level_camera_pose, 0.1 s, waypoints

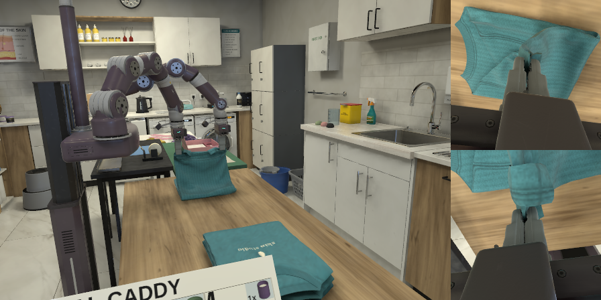R -246 350 1518, -1 100 -1, 30 0 -95, 6. L -30 349 1580, 1 100 0, 28 0 -96, 7. Base. Camera 1346, -1 22 97, 100 4 0
R438588630499600499530500405006 L493587645501600500528500404007 B500500500

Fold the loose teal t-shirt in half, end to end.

R437591633499600499529499404004 L492591648501600499528499404008
